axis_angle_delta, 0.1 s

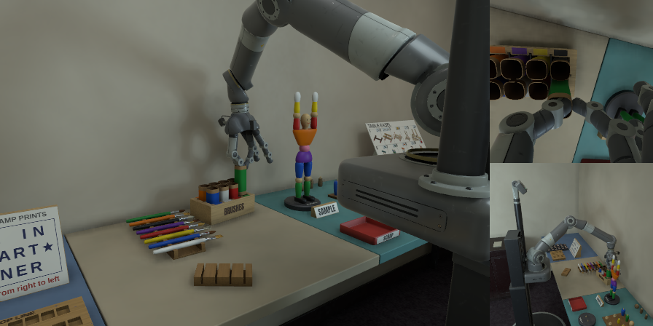R 711 66 168, 3 -9 -100, 29 -95 10, 0, tips 0 -10 175, 30 95 177, 0 9 177, -30 99 175. Base. Camera -312 593 403, 87 -45 -20, -46 -89 0

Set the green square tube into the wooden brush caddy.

position: 0.0 0.0 -0.9; rotation: 0.06 -0.99 0.13 0.2; gripper: 0.0; thumb: 0.0 1.2 -0.6; index: 0.0 0.0 0.0; middle: 0.0 -1.9 -0.9; ring: 0.0 0.0 0.0
base: 0.0 0.0 0.0
